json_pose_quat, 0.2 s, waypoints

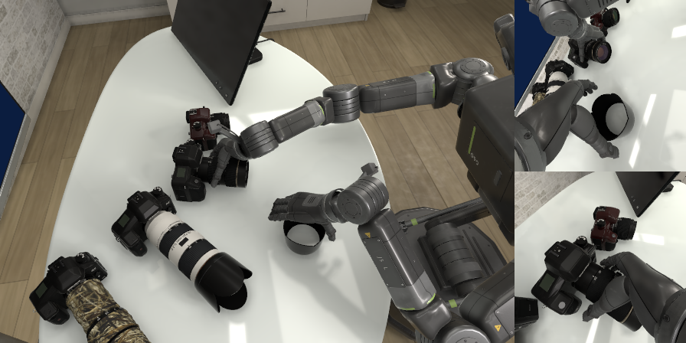R 794 -165 813, 58 19 -79, -1 -97 -23, 96, tips 15 -13 123, 22 104 125, 4 107 125, -13 107 121, -28 105 102. L 589 55 837, 5 4 -100, -75 66 -1, 96, tips 15 23 117, 21 -116 118, 3 -116 119, -13 -117 115, -28 -114 95. Camera 721 435 1564, -5 -60 -79, -99 14 -5
{"right": {"position": [0.794, -0.165, 0.813], "rotation": [0.110, -0.946, 0.039, -0.304], "gripper": 0.096, "thumb": [0.015, -0.013, 0.123], "index": [0.022, 0.104, 0.125], "middle": [0.004, 0.107, 0.125], "ring": [-0.013, 0.107, 0.121], "little": [-0.028, 0.105, 0.102]}, "left": {"position": [0.589, 0.055, 0.837], "rotation": [0.030, -0.414, 0.910, 0.010], "gripper": 0.096, "thumb": [0.015, 0.023, 0.117], "index": [0.021, -0.116, 0.118], "middle": [0.003, -0.116, 0.119], "ring": [-0.013, -0.117, 0.115], "little": [-0.028, -0.114, 0.095]}}

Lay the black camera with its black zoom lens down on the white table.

{"right": {"position": [0.787, -0.165, 0.844], "rotation": [0.110, -0.946, 0.040, -0.304], "thumb": [0.016, -0.012, 0.123], "index": [0.021, 0.105, 0.124], "middle": [0.004, 0.106, 0.125], "little": [-0.027, 0.105, 0.102]}, "left": {"position": [0.589, 0.054, 0.882], "rotation": [0.031, -0.414, 0.910, 0.010], "index": [0.022, -0.116, 0.118], "middle": [0.004, -0.116, 0.119], "ring": [-0.013, -0.116, 0.116]}}
